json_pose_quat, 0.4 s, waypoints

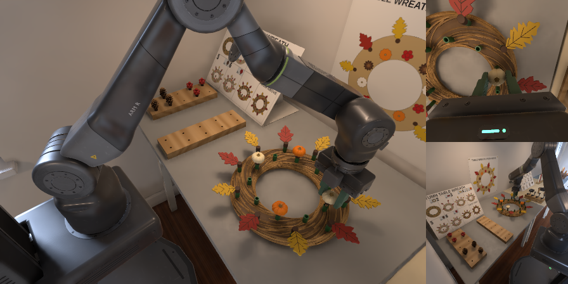R 519 -391 86, 0 0 -100, -15 -99 0, 35. Base. Camera 71 -503 618, 46 58 -67, 77 -64 -3
{"arm": {"position": [0.519, -0.391, 0.086], "rotation": [0.002, -0.997, 0.078, 0.002], "gripper": 0.035}, "base": [0.000, 0.000, 0.000]}

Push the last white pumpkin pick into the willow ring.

{"arm": {"position": [0.518, -0.391, 0.077], "rotation": [0.001, -0.997, 0.078, 0.001], "gripper": 0.000}}
